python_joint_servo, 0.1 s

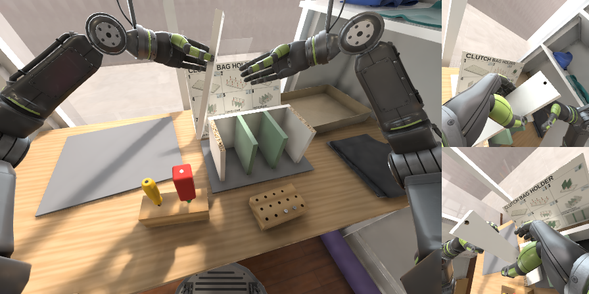R joints 74 38 -39 92 95 -71 81, 535 -71 353, -21 93 -30, 92 8 -39, 84, tips 15 -2 124, 21 96 126, 4 97 125, -13 97 122, -27 94 107. L joints 89 41 -64 91 102 -46 80, 560 26 377, -13 -96 -25, -97 7 25, 60, tips 14 -5 125, 20 -80 125, 4 -81 125, -12 -80 122, -27 -87 110. Torso joints 358. Base. Head 0 47. Camera 103 0 526, 68 0 -74, 0 -100 0
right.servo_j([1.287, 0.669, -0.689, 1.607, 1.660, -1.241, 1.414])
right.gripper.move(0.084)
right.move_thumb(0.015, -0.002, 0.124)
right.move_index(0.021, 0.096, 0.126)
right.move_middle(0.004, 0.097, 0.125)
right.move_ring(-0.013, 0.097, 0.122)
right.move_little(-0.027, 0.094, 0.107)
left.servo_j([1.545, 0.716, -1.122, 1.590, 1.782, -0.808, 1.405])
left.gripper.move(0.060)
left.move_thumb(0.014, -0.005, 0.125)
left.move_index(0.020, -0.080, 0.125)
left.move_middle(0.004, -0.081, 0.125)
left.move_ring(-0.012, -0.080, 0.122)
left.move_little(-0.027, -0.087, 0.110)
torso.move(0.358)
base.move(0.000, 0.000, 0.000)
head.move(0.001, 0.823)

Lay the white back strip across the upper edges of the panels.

right.servo_j([1.230, 0.677, -0.644, 1.646, 1.678, -1.153, 1.554])
right.gripper.move(0.083)
right.move_thumb(0.015, -0.003, 0.124)
right.move_little(-0.028, 0.097, 0.106)
left.servo_j([1.637, 0.699, -1.195, 1.670, 1.584, -0.731, 1.910])
left.gripper.move(0.045)
left.move_thumb(0.015, -0.046, 0.117)
left.move_index(0.020, -0.056, 0.120)
left.move_middle(0.004, -0.071, 0.123)
left.move_ring(-0.012, -0.073, 0.121)
left.move_little(-0.028, -0.088, 0.110)
head.move(-0.001, 0.822)
